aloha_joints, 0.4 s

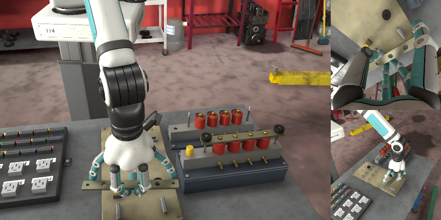R joints -25 52 81 0 47 18, 627 272 960, 0 1 -100, 99 12 0, 20, tips 0 -20 146, 89 -29 145, 10 14 146, -10 14 146, -89 -29 145. Torso joints 804. Camera 1068 368 1477, -81 -5 -58, -6 100 1
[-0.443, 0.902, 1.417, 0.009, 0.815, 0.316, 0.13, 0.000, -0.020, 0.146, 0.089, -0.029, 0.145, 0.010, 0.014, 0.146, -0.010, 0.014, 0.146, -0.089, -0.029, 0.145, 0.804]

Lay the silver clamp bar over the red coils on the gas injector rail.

[-0.521, 0.738, 1.532, 0.007, 0.864, 0.375, 0.04, 0.000, -0.004, 0.138, 0.089, -0.029, 0.145, 0.009, 0.002, 0.141, -0.008, 0.001, 0.140, -0.090, -0.029, 0.145, 0.804]
